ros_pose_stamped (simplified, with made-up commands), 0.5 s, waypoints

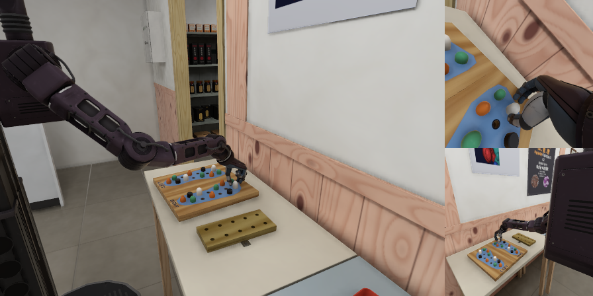R 613 -251 49, 0 0 -100, 100 0 0, 27, tips 12 19 104, 21 58 105, 6 59 105, -8 34 49, -18 34 45. Camera 100 -945 491, 52 79 -33, 83 -55 -2
pose: {position: {x: 0.6130, y: -0.2513, z: 0.0487}, orientation: {x: -0.706, y: -0.708, z: 0.000, w: 0.002}}
gripper: {position: 0.0270}
thumb: {thumb_x: 0.0120, thumb_y: 0.0190, thumb_z: 0.1038}
index: {index_x: 0.0206, index_y: 0.0579, index_z: 0.1049}
middle: {middle_x: 0.0058, middle_y: 0.0592, middle_z: 0.1049}
ring: {ring_x: -0.0080, ring_y: 0.0341, ring_z: 0.0489}
little: {little_x: -0.0181, little_y: 0.0340, little_z: 0.0445}

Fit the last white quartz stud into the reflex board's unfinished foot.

pose: {position: {x: 0.5837, y: -0.2579, z: 0.1302}, orientation: {x: -0.705, y: -0.706, z: -0.043, w: -0.058}}
gripper: {position: 0.0268}
thumb: {thumb_x: 0.0124, thumb_y: 0.0192, thumb_z: 0.1042}
index: {index_x: 0.0196, index_y: 0.0589, index_z: 0.1049}
middle: {middle_x: 0.0057, middle_y: 0.0600, middle_z: 0.1049}
ring: {ring_x: -0.0080, ring_y: 0.0345, ring_z: 0.0542}
little: {little_x: -0.0174, little_y: 0.0327, little_z: 0.0485}
